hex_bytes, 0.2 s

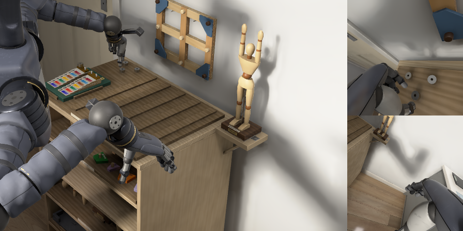R -40 852 1114, 0 100 0, 84 0 55, 96, tips 15 -12 123, 21 106 124, 4 106 125, -13 107 122, -28 104 102. L -171 1042 2087, 1 100 0, -8 0 -100, 20, tips 15 -22 124, 15 -71 126, 7 -43 74, -10 -40 66, -22 -39 60. Base. Camera 1109, 2 53 85, 100 -4 0

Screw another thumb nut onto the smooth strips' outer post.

80080080080080080000080080080080080080080080080080080080080080080081C7F585D7F87F16E1CBA800800800800800800800800800800800800800800800800800800
